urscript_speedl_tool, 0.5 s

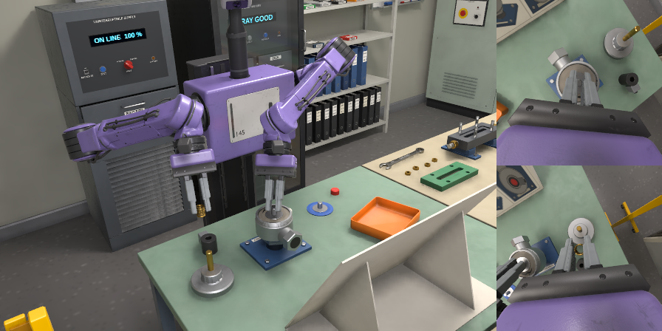R -138 488 806, 12 88 -47, -97 0 -25, 19. L 25 540 876, -12 84 -53, -97 0 23, 13. Camera 666, -3 44 90, 100 7 0

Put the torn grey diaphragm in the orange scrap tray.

speedl(in_tool([0.000, 0.000, 0.000, 0.00, 0.00, 0.00]), a=5) # right
rq_move(255) # right
speedl(in_tool([0.005, -0.062, -0.080, 0.05, 0.00, -0.08]), a=5) # left
rq_move(254) # left
